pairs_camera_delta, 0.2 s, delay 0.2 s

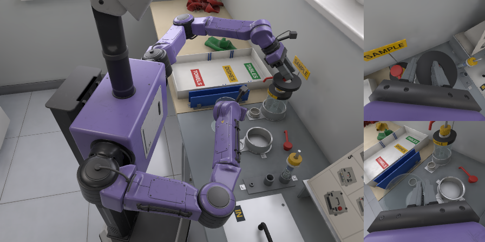R 229 -48 1076, 37 -10 92, 88 34 -32, 10. L 435 -193 1063, 65 69 31, -42 67 -61, 39. Base. Camera 962, 0 -67 -74

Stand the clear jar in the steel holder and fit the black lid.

R: position x=+94 y=+17 z=-32 rotation rx=+0.0 ry=+6.3 rz=+7.1 grip=-3 | L: position x=+0 y=+0 z=+0 grip=-4 | base forward=+0 left=+0 turn_left=+0.0
